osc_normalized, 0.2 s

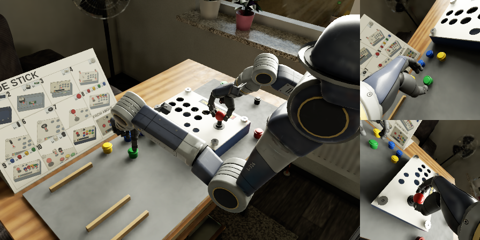R 403 -48 111, 0 0 -100, 100 2 0, 26, tips 15 26 124, 24 66 125, 6 67 125, -10 41 57, -21 40 52. L 544 215 76, 1 0 -100, -88 47 -1, 45, tips 15 -17 124, 24 -77 125, 7 -77 125, -10 -40 66, -22 -39 59. Base. Camera -35 630 715, 53 -58 -62, -73 -68 2

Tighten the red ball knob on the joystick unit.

[-0.003, -0.006, 0.000, 0.000, 0.015, -0.613, 0.78, -0.003, -0.020, 0.007, 0.000, 0.007, -0.001, 0.000, 0.000, 0.000, -0.006, 0.003, 0.000, -0.003, 0.005, -0.006, 0.000, 0.000, 0.000, 0.000, 0.000, 0.000, 0.06, 0.000, 0.000, 0.000, 0.000, 0.000, 0.000, 0.000, 0.000, 0.000, 0.000, 0.000, 0.000, 0.000, 0.000, 0.000, 0.000, 0.000, 0.000]
